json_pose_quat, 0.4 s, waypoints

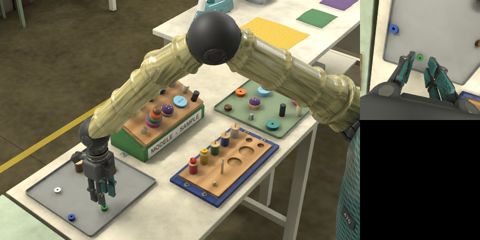R 767 -389 71, -1 0 -100, -73 -69 1, 33. Base. Camera 794 785 1204, -18 -78 -60, -98 22 0
{"arm": {"position": [0.767, -0.389, 0.071], "rotation": [0.001, 0.918, -0.396, -0.004], "gripper": 0.033}, "base": [0.000, 0.000, 0.000]}

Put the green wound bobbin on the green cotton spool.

{"arm": {"position": [0.768, -0.390, 0.025]}, "base": [0.000, 0.000, -0.001]}
